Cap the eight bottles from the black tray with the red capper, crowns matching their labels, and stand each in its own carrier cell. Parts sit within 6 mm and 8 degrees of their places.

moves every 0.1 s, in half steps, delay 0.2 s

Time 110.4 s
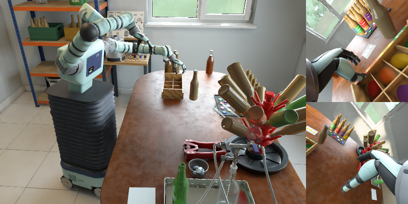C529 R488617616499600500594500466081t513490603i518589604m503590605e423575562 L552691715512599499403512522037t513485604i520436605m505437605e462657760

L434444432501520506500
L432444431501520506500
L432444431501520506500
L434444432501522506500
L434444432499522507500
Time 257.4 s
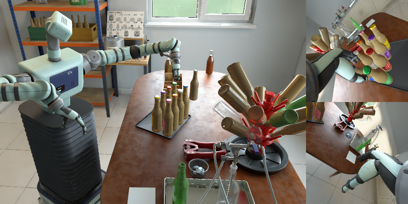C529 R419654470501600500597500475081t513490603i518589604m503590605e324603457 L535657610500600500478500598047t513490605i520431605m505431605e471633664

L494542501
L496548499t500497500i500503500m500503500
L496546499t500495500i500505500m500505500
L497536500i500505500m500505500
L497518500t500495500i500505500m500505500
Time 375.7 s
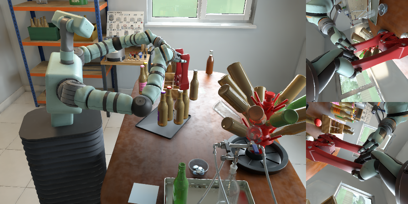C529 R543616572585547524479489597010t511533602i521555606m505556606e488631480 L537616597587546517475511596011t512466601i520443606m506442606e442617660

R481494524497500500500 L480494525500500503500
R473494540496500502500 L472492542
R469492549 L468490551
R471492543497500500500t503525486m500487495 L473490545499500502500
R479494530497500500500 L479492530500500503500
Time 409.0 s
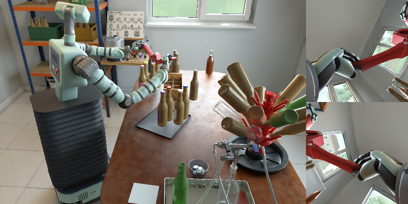C529 R531648675557522579480410539010t511533602i521555606m505556606e462684587 L483649754598516514480592533010t510466602i520444605m505442606e364654751

R449436574434502458500 L545436423567498540500
R451450576438502459500 L545452423564500538500
R454464571443502463500 L543464429557500535500
R463478557454500468500 L534476440546498529500
R469488542466500476500 L524488453535500520500
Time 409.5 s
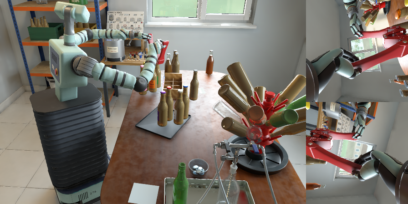C529 R520630693570539559454461580010t510533602i520555606m505556606e482654588 L495630736587536533453542578010t510466601i520444606m505442606e374623753

R481492524480500487500 L512494471520500510500
L503496490
R497490500t504524487 L500490497
R498484499 L498484499
R498476499 L497476498t504477488m500513495
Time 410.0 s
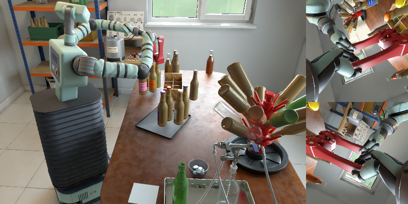C529 R515627703578540548450492586011t511533602i520555606m505556606e484642598 L500627727581539544448512585011t511466602i520444606m505442606e383606747

R495470496 L495470496
R494466495 L495466496
R497466495 L497466495
R498466496 L497468495
R500468497 L498470496
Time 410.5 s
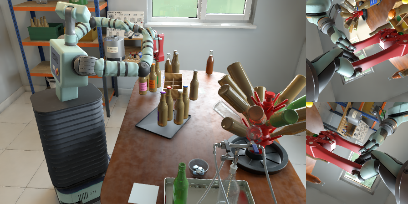C529 R514621703578540548450492586010t511533602i521556606m505556606e485638599 L501622727581539544448512585011t511466602i520444606m506442606e382601746

R498480499 L497480498
hold
hold
hold
hold
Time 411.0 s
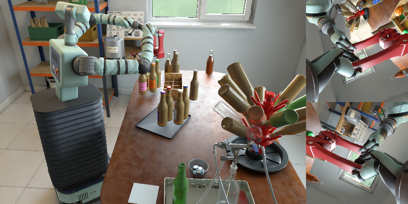C529 R515616703578540548450492586010t511533602i521556606m505557606e485634600 L500616727581539544448512585011t511466602i520444606m506442606e382596744

Lt503477487i498514496
L497498495
hold
Rt502524487i498485495 L497498495
hold
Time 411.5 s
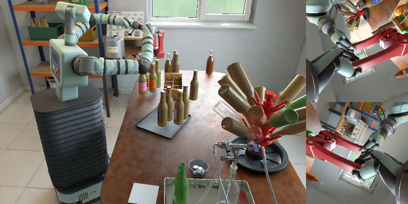C529 R515616703578540548450492586010t511533602i521556606m505557606e485634600 L501616727581539544448513585011t511466601i521443606m506442606e382596744

hold
R495496483501504498500 L498496483502504501500
R493494467500506497500 L499494469504506501500
R492492448500510497500 L500492452504510501500
R493492438501512498500 L500492442504512501500
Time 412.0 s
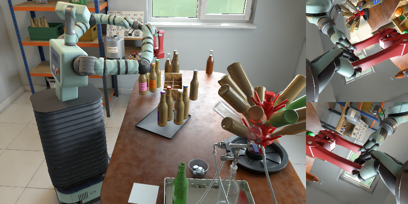C529 R515616702578540548451492587010t510533602i522556606m505557606e485635599 L501616726581539543449512585010t511465601i521443606m506442606e382595743

R494492447500510500500 L501492447504510501500
R494494462500508500500 L500494462504508501500
R495496481 L498498483
R497496495498502499500 L497498495
R497496500
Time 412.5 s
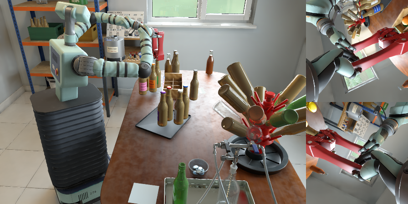C529 R513615689583539541459492591010t510533602i522556606m505557606e487636589 L502615713585538537457508590011t511465601i521443606m506442606e385592740

hold
hold
hold
Lt502477487m499513496
hold
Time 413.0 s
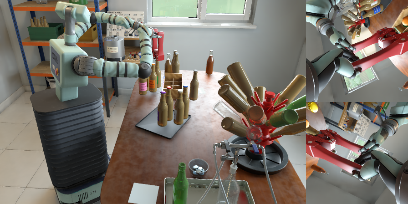C529 R513615689583539540460492591010t510533602i522556606m505557606e487636589 L502615713585538536458508590011t511465601i521443606m506442606e386592740

Rt503525486i497486496m500487495
hold
hold
R486498492 L485500490
R475500483501500498500 L475502483501500498500
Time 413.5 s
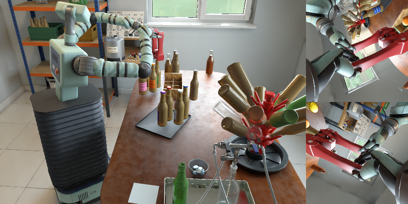C529 R513615689583539540460492591010t511534602i522556606m506557607e487636589 L502615713585538536458508590011t511465601i521443606m505442607e386592740

R465504477 L463506479
R459510475501500498500e497524485 L457508474503500500500
R468514480 L468514480
R481514488 L481516488
R494510495 L491510495t502476486i498514496
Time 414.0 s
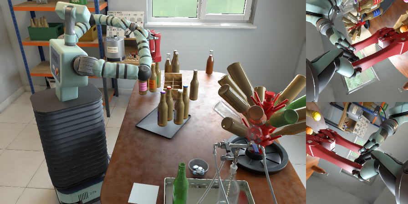C529 R507617685583538540460491591010t511534601i522556606m507557607e487639585 L495617709585537537458508590011t511465601i521443606m505442607e382597744

hold
hold
L497496498
L497496498501500498500
L497496498
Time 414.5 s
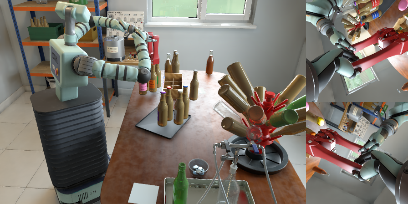C529 R505620683583538541460491591010t511534601i522556606m507557607e486642584 L493620708585537537458508590011t511465601i521443606m505442607e381600746

L497496498500500500500
hold
hold
hold
R497504498501502498500 L496504499501500498500
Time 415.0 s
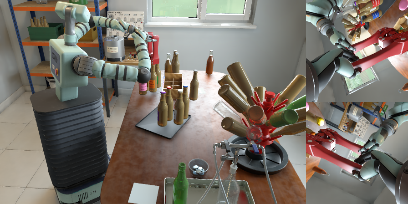C529 R505620683583538541460491591010t511534601i522556606m507557607e486642584 L493620708585537536458508590011t511465601i521443606m505442607e381600746

R497512498502502497500 L496510499502500497500
R497512498 L497512500
R497508498 L497510500
R497506498 L497506498
R497504498 L495504496
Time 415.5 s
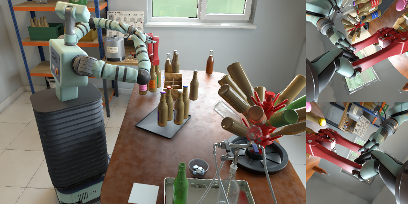C529 R505622683584536540460490591010t511534601i522556606m507557607e486644583 L493622708586536536458508591011t511465601i521443606m505442607e381603747

L497502498
R497500498 L497500498
R498500499 L497500498
R498500499 L497502498
R497500498
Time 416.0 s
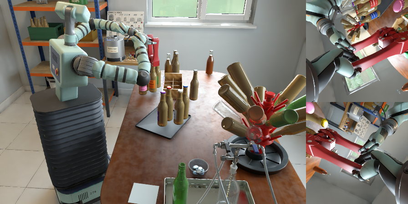C529 R505624683584536540460490591010t511534601i522556606m507557607e485646583 L493624708586536536458508591011t511465601i521443606m505442607e382605747

R497500498t502525485m498486495 L496500499
R497498498
hold
L497496498
hold
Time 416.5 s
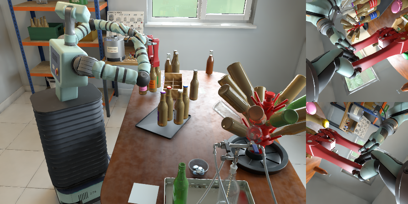C529 R505625683584536540460490591010t510534601i522556606m505558607e485646583 L493625708586536536458508591011t511465601i521443606m505442607e382606748

hold
R497500498 L497500498
R499504494502500501500 L494504501498500499500
R509506476517500508500 L487506520483500492500
R519510454532500515500 L475510541467500484500
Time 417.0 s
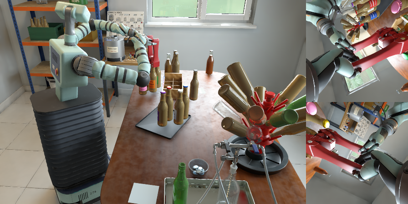C529 R505626683584536541460490591010t510534601i522557606m505558607e485647582 L493626708586536536458508591011t511465601i521443606m505442607e382607748

R527520437547500522500 L466520560455500477500
R531528428556502526500 L463530570445500472500
R537542424561502530500 L462542577439500470500
R537554424563502530500e416608449 L462554577438498469500
R534564430562502528500e412598463 L466564570439498467500
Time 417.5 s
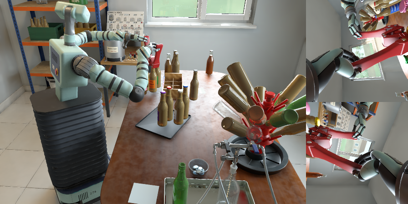C529 R511632669577533555466449579010t509534601i521556606m505558607e477663567 L486632722592531522464550579010t510465601i521443606m505442607e370631754

R527568440559502529500 L470572561441498469500
R521572450556500529500 L474574549443498473500
R518572461551500525500 L480572538447500476500
R516572470547500524500t504522487i497484495m499483493 L485574529452500477500
R512572479541498525500t507515493i495478492m499478489 L490572523455500480500t506486493i496521493m499522490
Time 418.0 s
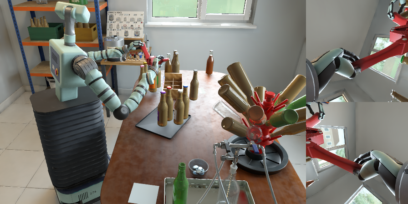C529 R518649653569517570485408536010t508537600i522559607m506561608e456685556 L479649737599513509484591538010t509462600i522440606m506439608e360670743

R508568486535498523500 L495568516460502483500
R507562491534498519500m498477490 L497564510466502486500
R507560498529498518500 L499560507469502488500e515524471
R506554499523498516500 L502554504472502491500t505486493m497522491
R502542501520496513500 L503544500476502491500
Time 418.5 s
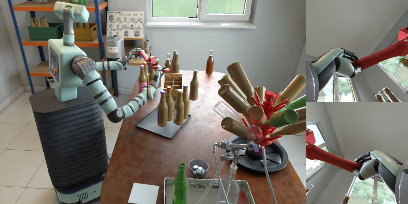C529 R520664649566501576502400499010t510536601i520558606m505560607e449691558 L476665742600497504503600501010t511462600i521440606m507439607e363683731

R499526502514496508500t506519490i498481493m500482492 L499526494484502495500t505482491i497518494m498518492
R499504502494498501500t506518491m500480491 L498504496503502505500t505484492i497519494m498520492
R502476501473500492500 L502478501523500516500
R501442508455500483500 L505444497541500522500
R492412514446500475500t505521489i498483495m500484494 L505412484553502526500t505480489i497516495m499516493
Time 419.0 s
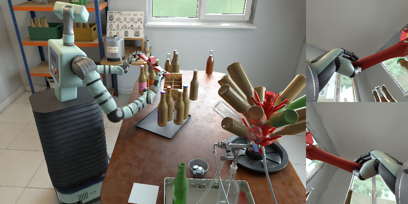C529 R521669649564497577507401491010t510535601i520557606m505559606e448693561 L477669742600494502506600492010t511463601i521441606m506440607e365686727

R480398522438500469500 L506396467563500530500t505478488m500514494
R473396537432500467500 L515394456569500532500
R471404553429502464500 L526404444571500533500
R469414565429502464500t506523488m500485494 L534414435572498534500
R465426577429500464500e593408550 L537426424572498534500
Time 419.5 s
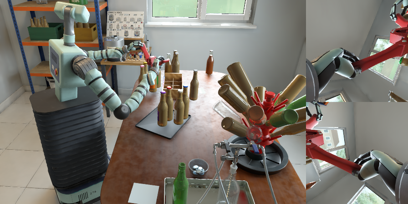C529 R518646655568522570482413545010t510533602i521555606m505556606e458683554 L480646736598519507480587546010t509466601i520443606m505442606e360668744

R461438581429500464500 L537436417570500534500
R460454580434502468500 L536452419566500532500
R463466573439502470500 L534466425562498528500
R467480561451500474500 L530480437550500524500
R474488549462500480500 L523488452538500517500
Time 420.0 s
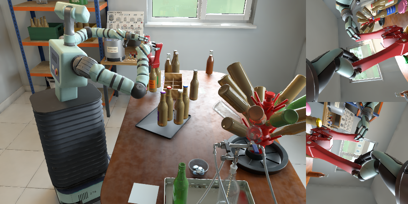C529 R509629675579537549463465586010t511533602i521555606m506556606e480658568 L489629716590535527461533586010t509466601i520443606m505442606e372624753

R486494527479498488500 L511494473523500510500
R495496509492498497500 L503496490
R497492500 L498492496
R497486500 L497484498
R497478500 L497476498
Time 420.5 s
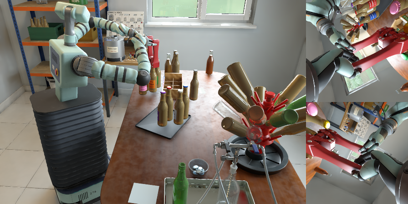C529 R505626683584537540460490591010t511533602i521555606m506556606e486644581 L493626708586536536458508591011t510466602i520443606m505443606e382601746

R497472498 L497470498
R495468496 L495466496
R495466496t504524487i496484494m498487494 L495466496
R497466498 L497466498
R497470500 L498470499
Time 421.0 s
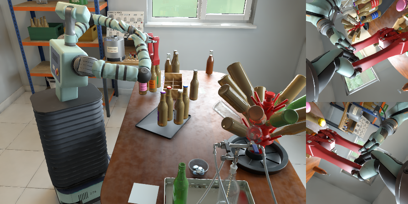C529 R505621683583537540460491591010t512533602i522555606m506556606e487640582 L493620708586536536459508591011t511466602i520443606m506443606e380596744

R497480500 L498480499t504478487i498515495m499513494
hold
hold
hold
hold
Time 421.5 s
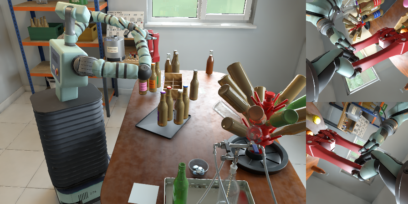C529 R505616683583537540460491591010t511533602i520555606m505556606e487636583 L493616708586536536459508591010t511466601i520443606m506442606e380590742

hold
L496496499
hold
Rt503524487i498484495m500487495
Lt503478488m499513495
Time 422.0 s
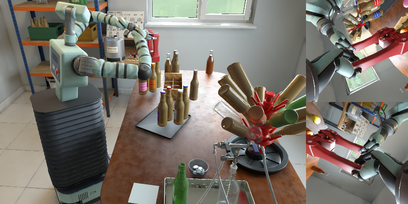C529 R505616683583537541460491591010t511533602i520555606m505556606e487636583 L493616708586536536459508591010t511465601i520443606m506442606e380590742

hold
hold
Le507520508
Le508540516
L497498500e509548517
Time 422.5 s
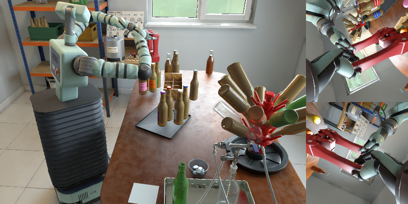C529 R505616683583537541460490591010t511533602i521556606m505557607e487636583 L493616708586536536459508591010t510465601i520443606m505442606e379590742

Le511558519
Re500498503 Le513560516
Le514558511
Re499508504
hold
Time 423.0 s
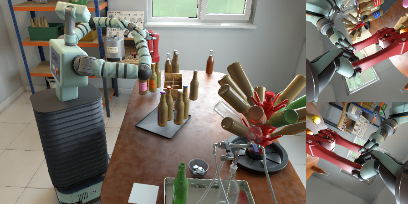C529 R505616683583537541460490591010t511533602i521556606m506557607e487636583 L493616708586537536459508591010t510465601i520443606m505442606e381603747

hold
hold
hold
R489496507500504500500 L491496508500502500500
R482494519498508499500 L487494520500506500500
R472490532497510498500 L478492534500510500500
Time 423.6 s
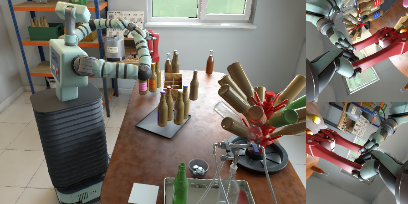C529 R505616683583537541460490591010t511533602i521556606m506557607e487637583 L493616708586536536459508591010t510465601i520443606m505442606e382607747

R463490540497512498500 L475492541500512500500
R467490535498510499500t503525486 L479492537498510499500
R476492524498508499500 L485492526498506499500
R488496509 L491494508501504498500
L497494498t503477487i498514495m500513495
